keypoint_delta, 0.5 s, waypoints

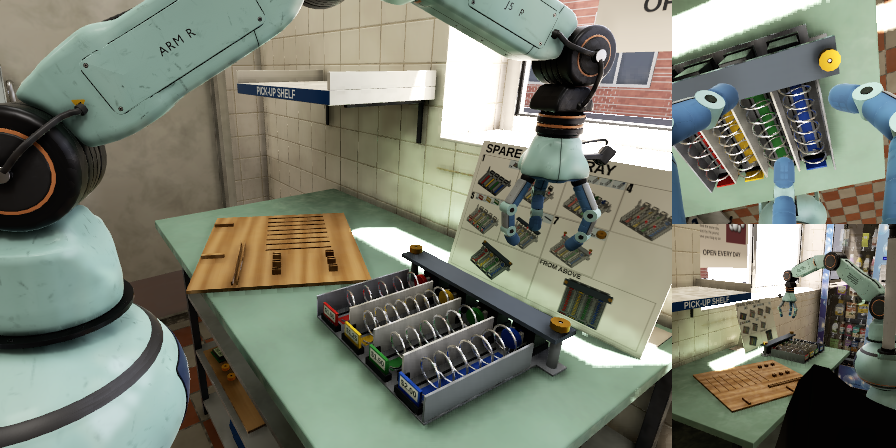R 311 240 598, 0 100 0, -27 0 -96, 73, tips 0 -45 146, 38 22 146, -39 23 146. Base. Camera 451, 0 35 94, 100 0 0

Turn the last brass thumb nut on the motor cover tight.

done
